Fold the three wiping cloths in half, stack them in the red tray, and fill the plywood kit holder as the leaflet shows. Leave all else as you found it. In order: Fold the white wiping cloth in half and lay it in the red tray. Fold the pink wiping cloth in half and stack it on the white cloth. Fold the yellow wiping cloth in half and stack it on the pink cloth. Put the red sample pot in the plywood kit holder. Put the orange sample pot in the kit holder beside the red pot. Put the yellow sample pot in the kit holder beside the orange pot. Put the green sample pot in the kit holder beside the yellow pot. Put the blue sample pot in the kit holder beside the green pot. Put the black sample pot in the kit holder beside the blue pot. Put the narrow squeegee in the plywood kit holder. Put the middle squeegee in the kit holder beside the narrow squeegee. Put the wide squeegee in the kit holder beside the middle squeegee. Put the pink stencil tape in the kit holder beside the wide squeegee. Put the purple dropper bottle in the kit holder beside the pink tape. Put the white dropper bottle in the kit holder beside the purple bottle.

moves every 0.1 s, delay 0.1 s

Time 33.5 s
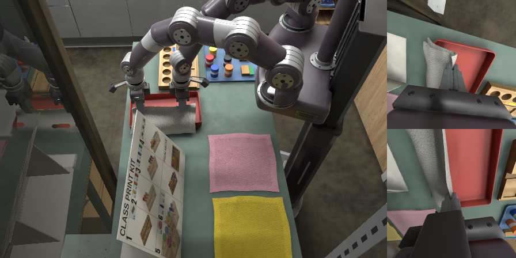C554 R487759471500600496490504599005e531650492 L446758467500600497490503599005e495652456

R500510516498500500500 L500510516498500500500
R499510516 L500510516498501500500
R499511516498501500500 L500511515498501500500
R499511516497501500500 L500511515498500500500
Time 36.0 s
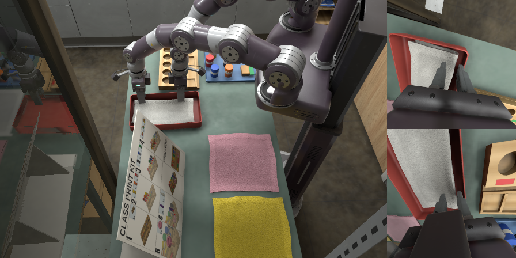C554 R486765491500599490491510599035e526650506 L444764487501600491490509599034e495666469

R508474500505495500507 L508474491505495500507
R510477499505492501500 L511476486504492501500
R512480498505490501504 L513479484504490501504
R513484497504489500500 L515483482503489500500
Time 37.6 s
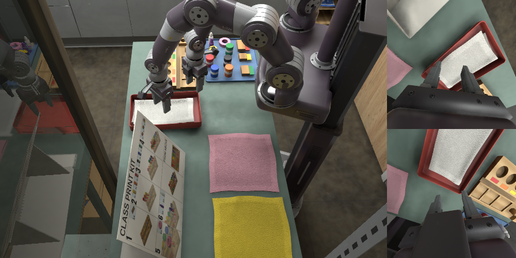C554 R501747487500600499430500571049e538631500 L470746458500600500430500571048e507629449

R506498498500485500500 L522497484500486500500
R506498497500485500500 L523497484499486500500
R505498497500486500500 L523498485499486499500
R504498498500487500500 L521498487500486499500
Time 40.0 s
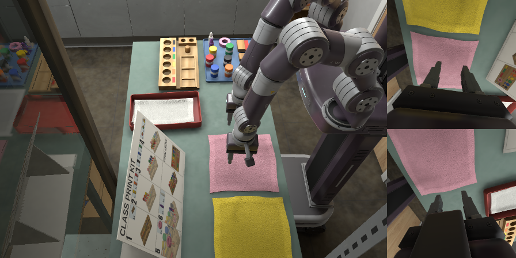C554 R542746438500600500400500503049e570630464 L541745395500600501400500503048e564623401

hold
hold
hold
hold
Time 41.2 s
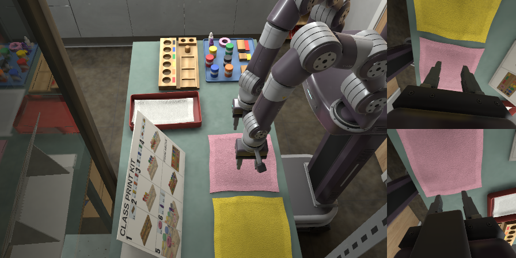C554 R543747436500600499400500501049e571630462 L543745394501600500400500501048e567623400

R502511504 L502511504
R502517505 L502517505
R503522506 L502522506
R503524506 L502524506
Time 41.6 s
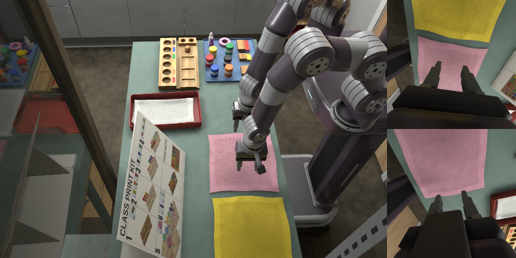C554 R544753438500600499400500501049e569635461 L543752395501600500400501501048e563629400

R503526506 L503525506
R503526504 L503525505
R502526503500500501500 L502526504499500501500
R501526502 L502526503
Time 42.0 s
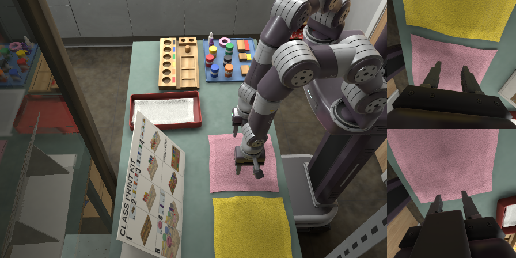C554 R545765439500600500400500501049e566644458 L544764397501600500400501501048e557638400

R501524502 L501523502
R501520501500500500500 L501520501
R501513501 L500513500
R501508501 L501508501
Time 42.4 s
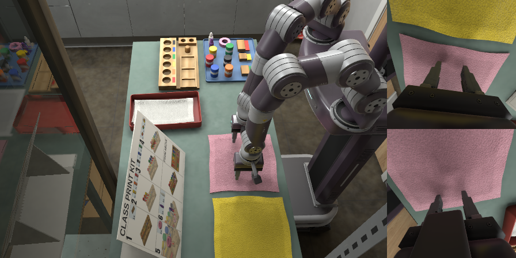C554 R545774439500600500400500501049e565651457 L544773397500600500400500501048e554647400

R501503501 L501503501
Re498501500 L501500501e506502501
Le505501499
R501499501
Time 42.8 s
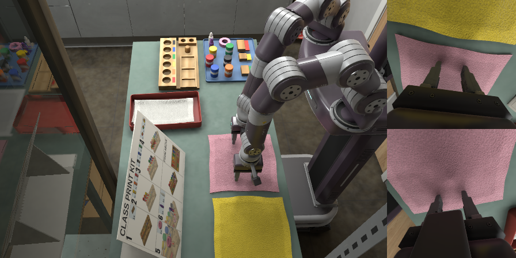C554 R545775440500600500400500501049e564652456 L544774397500600500400500501048e556648400

hold
hold
R501500501 L501500501
R501501501 L501501501
R501502501 L501501501
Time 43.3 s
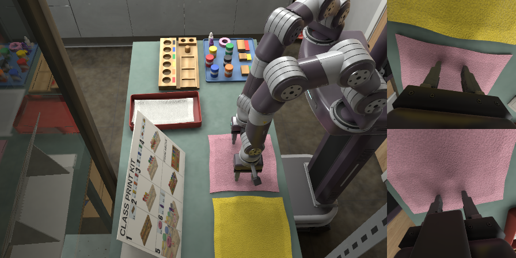C554 R545775440500600500400500501049e564653456 L544774397500600500400500501048e555648400

R501502501 L501501501
R501502501 L501501501
R501502501 L501501501
R501502501 L500501501
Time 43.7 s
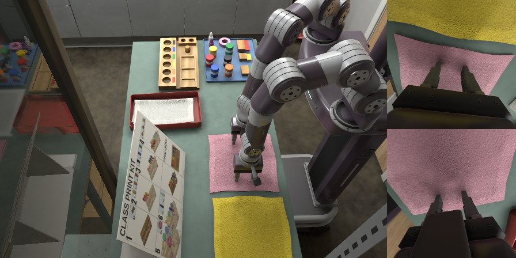C554 R545776440500600500400500501049e564653456 L544775397500600500400500501048e555649400

R501502501 L500501500
L500501500
L500501501
hold
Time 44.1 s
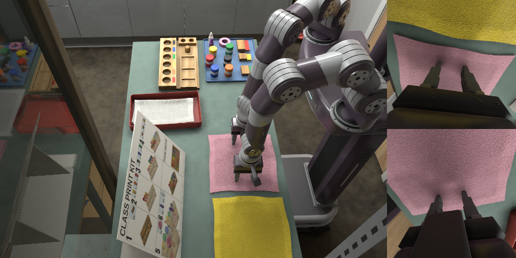C554 R545776440500600500400500501049e564654456 L544775397500600500400500501048e555650400

hold
R501502501500500500494 L501501501500500500494
hold
hold
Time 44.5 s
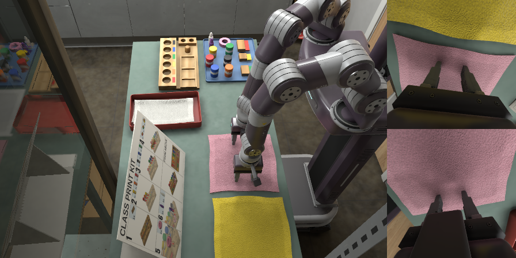C554 R545776440500600500400500501044e564654456 L544775397500600500400500501043e555650400

R501501501
R501501501500500500492 L501501501500500500493
hold
hold
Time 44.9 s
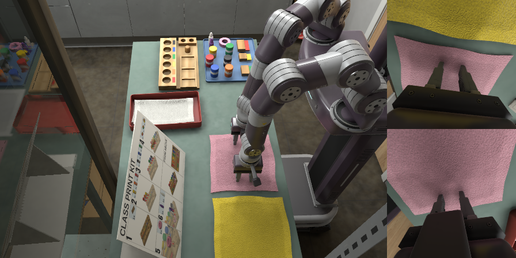C554 R545776440500600500400500501037e564654456 L544775397499600500400499501037e555649400

R501502501
R501502501500500500493 L502501500500500500493
hold
L502502501
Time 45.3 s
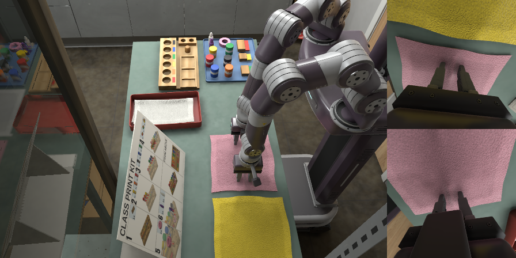C554 R545776439500600500400500501032e564654456 L544775397499600500400499501031e555649400

hold
R501501501500500500492 L502501501500500499493
hold
R501502501
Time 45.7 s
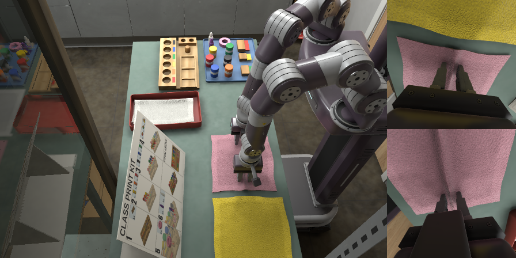C554 R545776439500600500400500501025e564654456 L544775397500600500400500501026e555650400

hold
R501502501500500500493 L502502501500500500493
hold
hold
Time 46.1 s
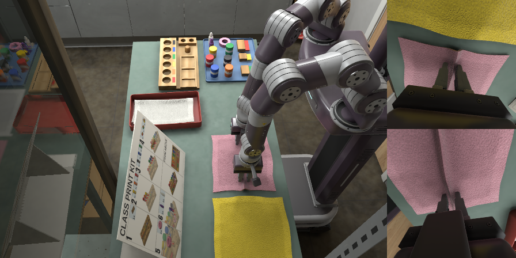C554 R545776439500600500400500500020e564654456 L544775397499600500400499501020e555650400

hold
R501501501500500500490 L502501501500500499490
R501501501500500500490 L502501501500500499490
R502502501 L502502500
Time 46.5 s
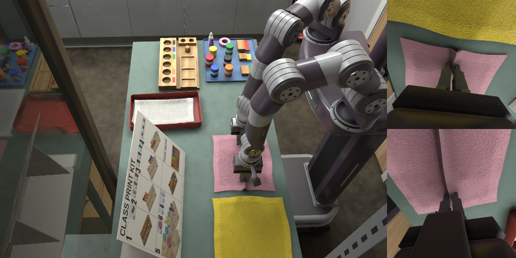C554 R545776439500600500400500500011e564654456 L544775397500600500400500501011e555650400

hold
R502502501500500500495 L502501501500500500494
R502502501500500500495 L502502501500500500494
hold
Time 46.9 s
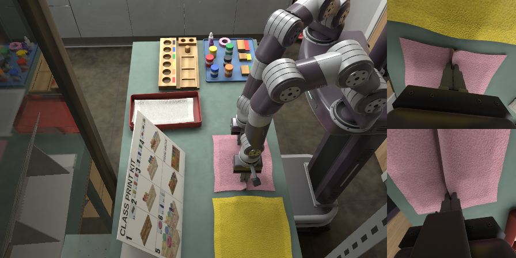C554 R545776439499600500400499500006e564654456 L543776397499600500400499501005e555650400

L503501501
hold
R502502501500500499490 L503502501500500499490
hold
hold
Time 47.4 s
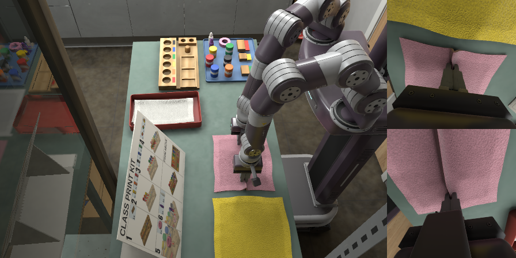C554 R545776439500600500400500500005e564654456 L543776397499600500400499501005e555650400

hold
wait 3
R502499501500501500500 L503499501
R502496501 L503495501
R502490501e499498500 L502490501e507492501
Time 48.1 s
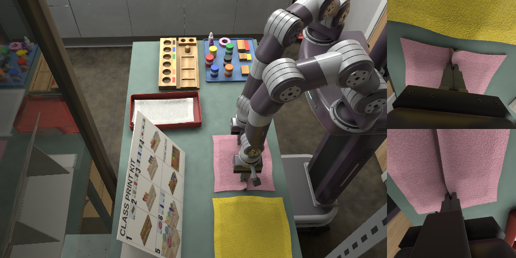C554 R545776439500600500400500501005e564653456 L544775397500600500400500501005e555649400

R501483501 L501483501e510487500
R501478501500501500500 L501478501500501500500
R501476501 L501476501
R501476501500501500500 L501476501
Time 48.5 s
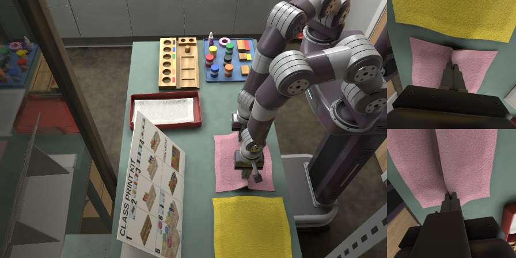C554 R545768439500600500400500502005e565646457 L544767397500600500400500502005e559642401

R501476501 L500475501
R501476501500501500500 L500476501501501499500
R501475501 L501475501
R502475501500501500500 L501475501500501500500
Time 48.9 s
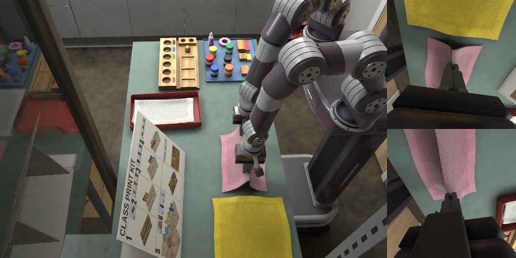C554 R545757439500600500400500503005e568637460 L544756397501600501400501503005e564633402

R503476501500502500500 L500476501500502500500
R505476501500504500500 L498477501500504500500
R508477501500507500500 L497477501500507500500
R510479500500510500500 L496478502500510500500
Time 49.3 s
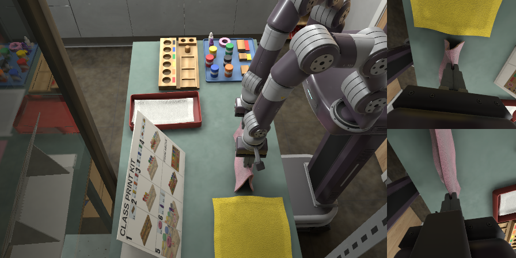C554 R547747439500600500400500509005e572629463 L543747397500600501400500508005e569625403

R513481500500512500500 L496481503500511500500
R513485500500513499500 L495485503500512500500
R514489500500513499500 L495488504500513500500
R514492500500513499500 L495491505500514500500
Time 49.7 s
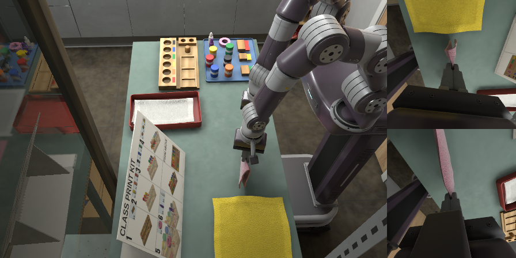C554 R552741439500600500404500527005e577623464 L541740398500600500403500526005e571621404

R513493500500513500500 L495493505500514500500
R513494499500514500500 L495495506500513500500
R513495499500514500500 L495496507500513500500
R512497499500512500500 L496497506500512501500
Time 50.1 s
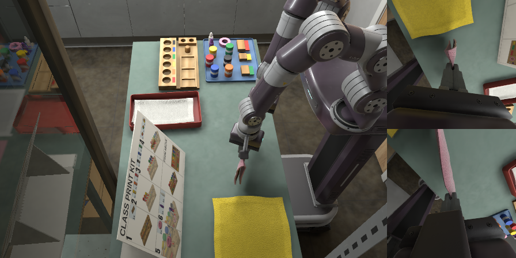C554 R557739438500600500411500545005e581621464 L538738401501600500410501544005e571620406

R510498499500510500500 L497497505501511501500
R507499499500507499500 L498498505501508500500
R505499500500505499500 L499499503500505500500
hold
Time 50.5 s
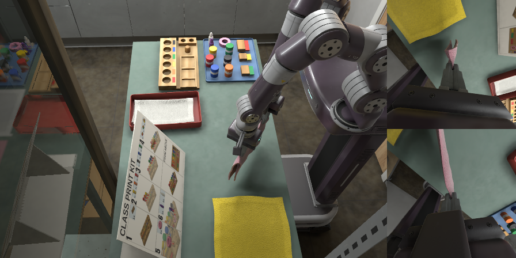C554 R560738437500600500416500555005e582620464 L537737402501600501416500554004e571620407

hold
hold
L501499501
hold
hold
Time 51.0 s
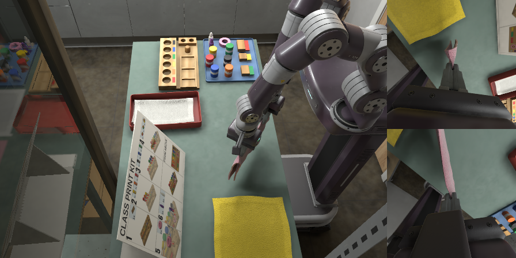C554 R560738437500600500417500555005e582620464 L537737402500600501416500555004e571620407

hold
hold
hold
hold
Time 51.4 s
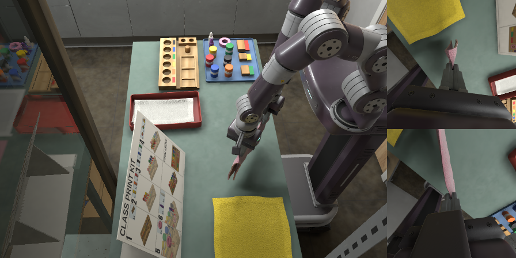C554 R560738437500600500416500555005e582620464 L537737402500600501416500555004e571620407

hold
hold
hold
hold
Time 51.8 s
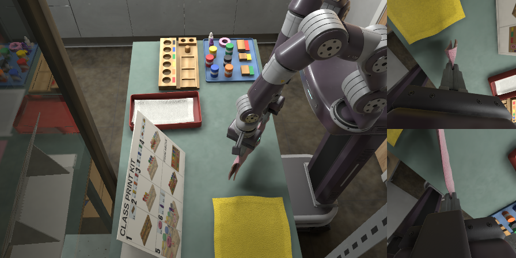C554 R560738437500600500416500555005e582620464 L537737402500600501416500555004e571620407

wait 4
B503499496
B512496484
B525493467
B537489450
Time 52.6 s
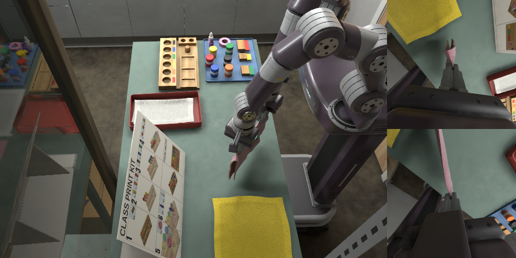C554 R555738442499600500419499559005e577620467 L531737408500600501419499558004e564620411

B545485439
B549483433
B549483433
B546484437
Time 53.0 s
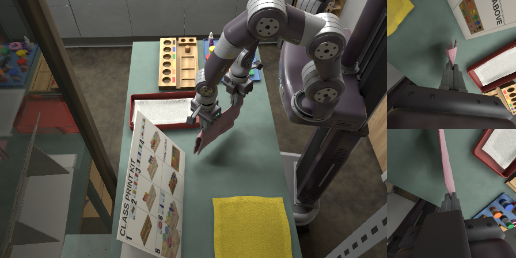C554 R532739464501600500432501573005e560620485 L501738435501600500431500573004e536620432

B539487447
B528491462
B515495479
hold
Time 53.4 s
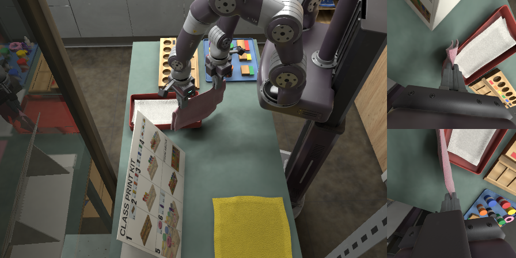C554 R520739481501600499441501580005e551620497 L487738456501600500440501580004e521619447

hold
hold
hold
hold
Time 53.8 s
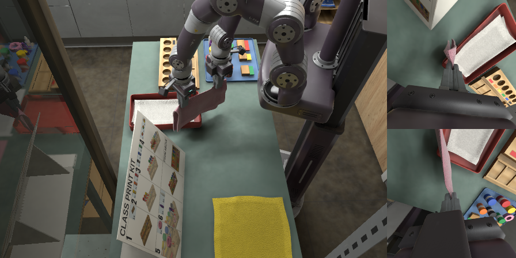C554 R522738480500600500440500580005e551620497 L488737454500600501440500580004e521620447

hold
hold
hold
hold
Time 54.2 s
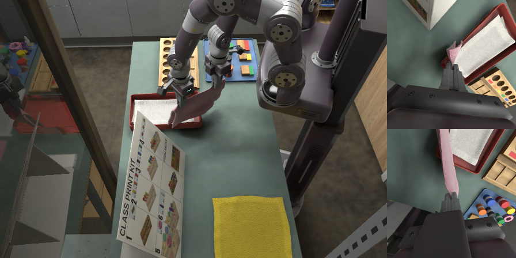C554 R521738480500600500441500580005e551620497 L487737455501600500440500580004e521620447

hold
hold
hold
hold
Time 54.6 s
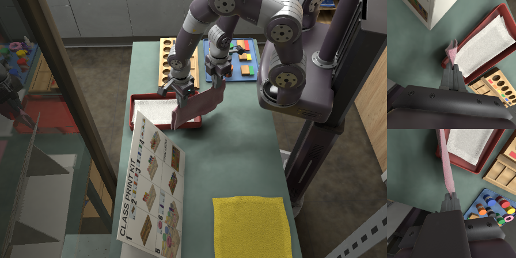C554 R521738480500600500441500580005e551620497 L487737455501600500440500580004e521620447

hold
hold
hold
hold
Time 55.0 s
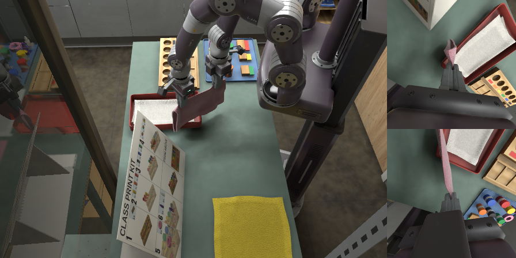C554 R521738480500600500441500580005e551620497 L488737455501600500440500580004e521620447

hold
hold
hold
hold
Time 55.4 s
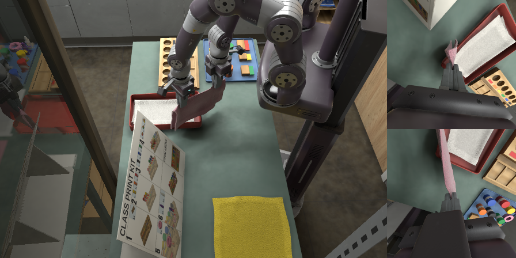C554 R521738480500600500441500580005e551620497 L487737455501600500440500580004e521620447

hold
hold
hold
hold
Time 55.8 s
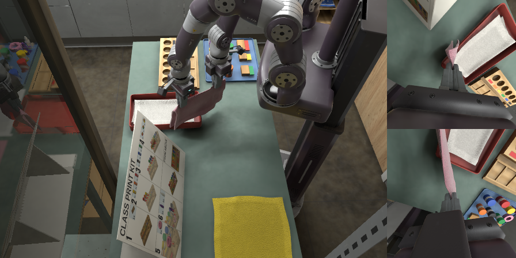C554 R521738480500600500441500580005e551620497 L487737455501600500440500580004e521620447

hold
hold
hold
hold
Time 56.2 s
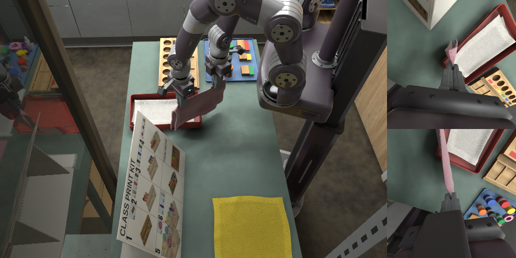C554 R521738480500600500441500580005e551620497 L487737455501600500440500580004e521620447

hold
hold
hold
hold
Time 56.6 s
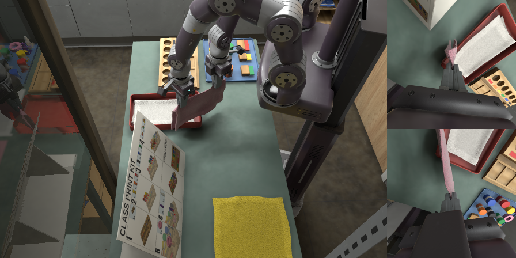C554 R521738480500600500441500580005e551620497 L487737455501600500440500580004e521620447

hold
hold
hold
hold
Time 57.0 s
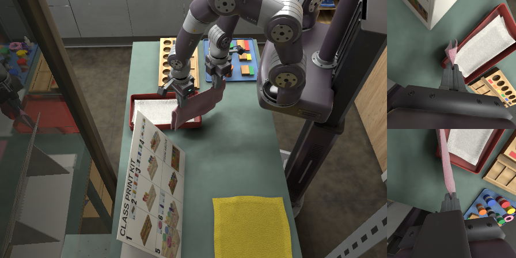C554 R521738480500600500441500580005e551620497 L487737455501600500440500580004e521620447

hold
hold
hold
hold
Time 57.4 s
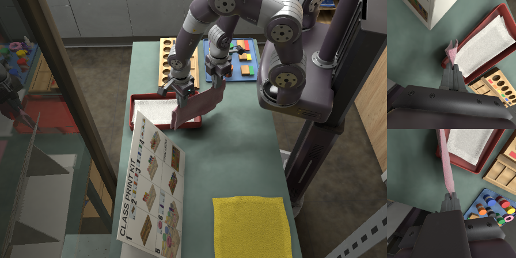C554 R521738480500600500441500580005e551620497 L487737455501600500440500580004e521620447

hold
hold
hold
hold
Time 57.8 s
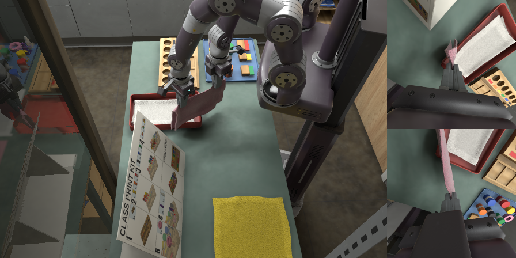C554 R521738480500600500441500580005e551620497 L487737455501600500440500580004e521620447

hold
hold
R500499499500501500500 L499499500500501500500
R498499497500502500500 L496499500500502500500
R496499493500504500500 L492498499500504500500
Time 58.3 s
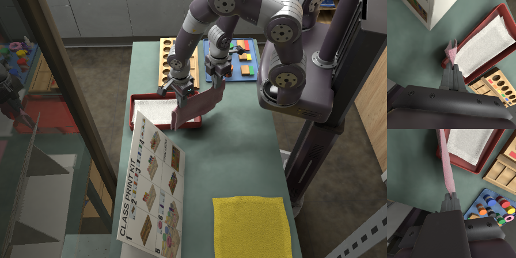C554 R520738480500600500442500581005e551620497 L487737455501600500441500581004e520620447

R493498490500506500500 L488498498500506501500
R491498487500508500500 L484499496500508501500
R489499486500509500500 L482499496500509501500
R488499485499509501500 L481498497500509501500
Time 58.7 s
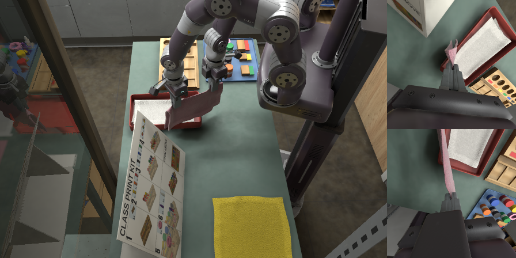C554 R516738474501600500450500587005e549623494 L480737453501600501450500586004e517622446

R488499485499509501500 L481498497500509501500
R488498485500509500500 L482499497500509501500
R488498485500508500500 L482499497500509501500
R488499486500508500500 L482498498499509501500
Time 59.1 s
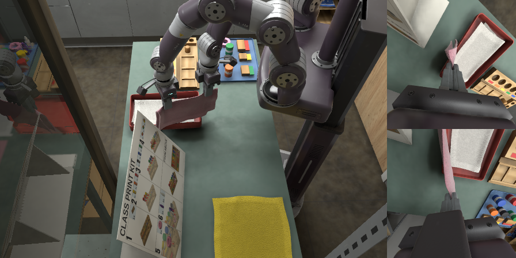C554 R510738468500600500461500592005e547626491 L472737452500600501461499592004e514625445

R487499487499508500500 L483499498499508500500
R487499487499508500500 L483499498500508501500
R487499487500508501500 L483499498500508501500
R487499486500508501500 L483498498500508501500
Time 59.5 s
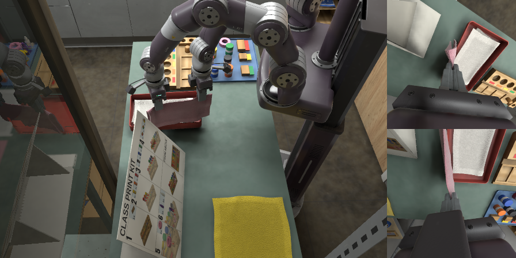C554 R504738462500600500472500596005e545630488 L464737451500600500473500596004e510628445

R487499486500508500500 L483498498500508501500
R486499487499508500500 L483499498500508501500
R486500488499507500500 L483500498500507501500
R486502488500507500500 L484502499500507500500
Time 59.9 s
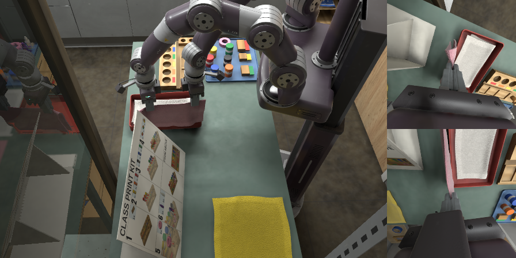C554 R497738456500600500483500599005e542636486 L457737449500600500483500599004e506631444

R488505489500507500500 L484505499500507500500
R491510493500505501500 L489510500500505501500
R495514499499503500500 L494514502
R499517504 L498516505500501501500
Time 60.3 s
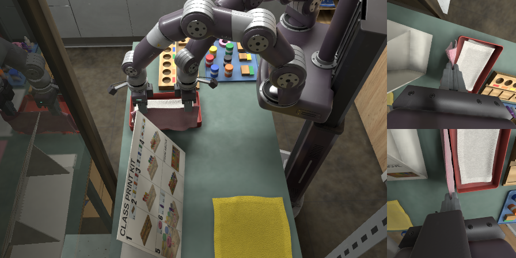C554 R492742453500600500491500600005e539643484 L451741449500600500490500599004e502637444

R501518508 L499516508
R501517511 L500516511
R500515514 L499514514
R500512516 L499512516499501501500
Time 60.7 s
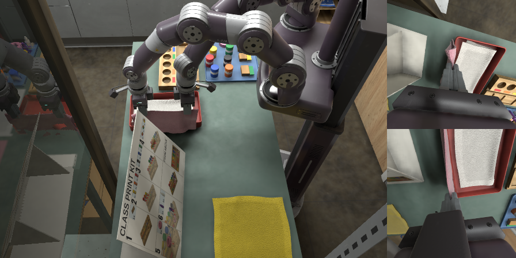C554 R492749457500600500491500600005e537646485 L451748453500600500490500600004e500642447

R500511518499500501500 L500510517
R500510519 L500508517499500501500
R500509519499500500500 L499508517
R500509519 L499508518499500500500
